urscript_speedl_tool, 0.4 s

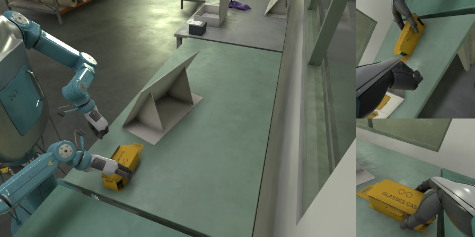R -221 753 570, 15 89 43, 94 0 -34, 86, tips 15 -3 124, 21 97 126, 4 99 125. L -324 762 768, -8 96 28, -82 -22 53, 0, tips 34 -65 102, 21 -42 63, 6 -41 64. Base. Camera 799, 0 66 75, 100 -1 0

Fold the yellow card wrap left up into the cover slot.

speedl(in_tool([0.000, 0.000, 0.000, 0.00, 0.00, 0.00]), a=5) # right
rq_move(93) # right
set_thumb([0.000, 0.023, 0.001]) # right
set_index([0.000, -0.015, 0.001]) # right
set_middle([0.000, -0.013, 0.001]) # right
speedl(in_tool([0.000, 0.000, 0.000, 0.00, 0.00, 0.00]), a=5) # left
rq_move(255) # left
set_thumb([0.000, 0.000, 0.000]) # left
set_index([0.000, 0.000, 0.000]) # left
set_middle([0.000, 0.000, 0.000]) # left
set_base([0.000, 0.000, 0.000])
